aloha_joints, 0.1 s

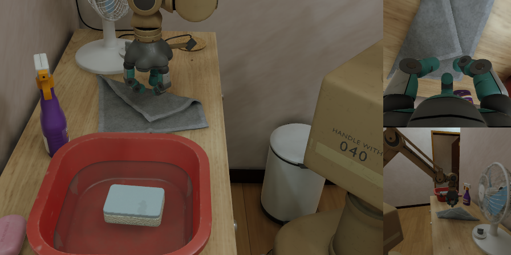R joints 46 49 133 0 90 -79, 460 -449 90, 0 0 -100, 84 54 0, 25, tips 0 -25 118, 19 11 117, -19 11 117. Torso joints 100. Camera 1014 226 624, -57 -56 -60, -71 70 3
[0.807, 0.855, 2.313, -0.001, 1.575, -1.377, 0.19, 0.000, -0.025, 0.118, 0.019, 0.011, 0.117, -0.019, 0.011, 0.117, 0.100]

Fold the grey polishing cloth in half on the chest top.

[0.806, 0.860, 2.317, -0.001, 1.575, -1.386, 0.09, 0.000, -0.019, 0.115, 0.012, 0.007, 0.113, -0.012, 0.007, 0.113, 0.100]
